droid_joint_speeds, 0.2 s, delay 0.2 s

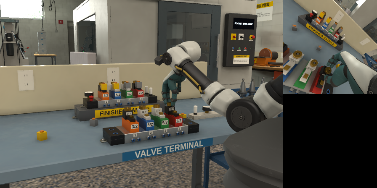R joints 39 1 88 -14 -91 20, 602 -278 116, 0 0 -100, 91 -41 0, 30, tips 15 24 124, 24 69 126, 6 69 125, -10 40 65, -21 39 60. Torso joints 354. Base. Camera -50 490 323, 72 -67 -17, -68 -73 0

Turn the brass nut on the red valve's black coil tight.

[0.23, 0.51, -0.32, 1.65, -0.19, -1.60, 0.69, 0.000, 0.000, 0.000, 0.000, 0.000, 0.000, 0.000, 0.000, 0.000, 0.000, 0.000, 0.000, 0.000, 0.000, 0.000, 0.000, 0.000, 0.000, 0.00]
